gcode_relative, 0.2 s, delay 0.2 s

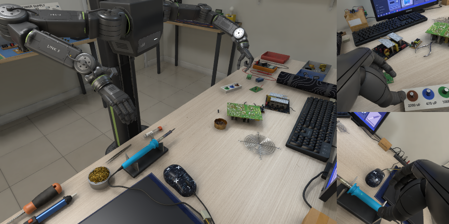R 316 -445 165, 26 -1 -97, 95 -19 26, 42, tips 13 12 105, 17 67 105, 3 66 105, -10 67 103, -23 69 92. L 545 277 107, -14 -48 -87, -96 27 0, 18, tips 13 -18 104, 13 -60 106, 5 -37 62, -8 -34 56, -18 -33 50. Base. Camera 689 -849 553, -39 72 -57, 88 48 -1

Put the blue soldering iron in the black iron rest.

M2
